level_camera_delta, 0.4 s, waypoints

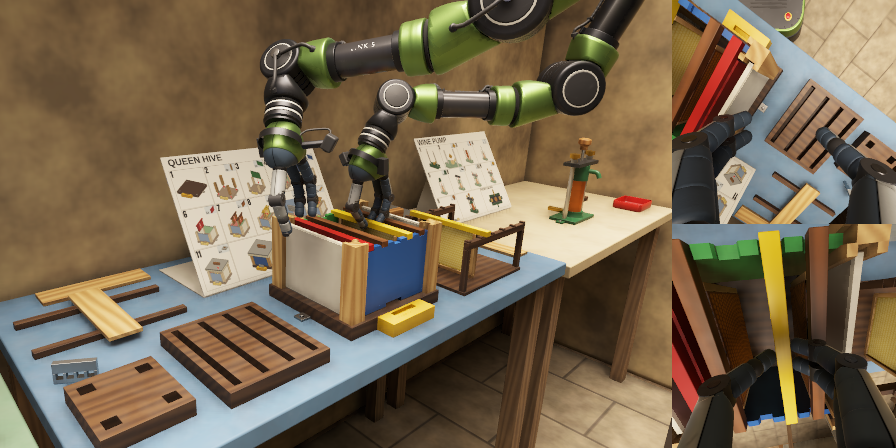R 77 291 986, 6 100 7, 73 -9 68, 15, tips 0 -17 145, 12 15 146, -12 16 146. L -57 233 793, 17 99 2, -28 7 -96, 70, tips 0 44 145, 12 -43 147, -12 -43 147. Base. Camera 455, 1 29 96, 100 -3 0

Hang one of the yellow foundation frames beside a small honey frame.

R508467505500500500506t500498500i500504500m500504500 L500500500500500500501t500500501i500500500m500500500 B500500500
